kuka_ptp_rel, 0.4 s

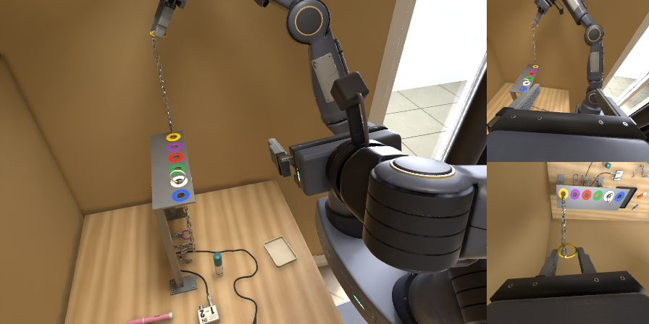R joints 26 16 4 30 -5 99 -32, 463 -502 1405, 51 2 -86, -4 100 0, 38. L joints -19 -1 -1 96 52 83 101, 315 14 1381, -17 -93 -33, -98 14 12, 110. Torso joints 578. Base. Camera 525 344 1645, -23 -75 -63, -95 32 -4

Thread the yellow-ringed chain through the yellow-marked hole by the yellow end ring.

R: GRIP(0.4)
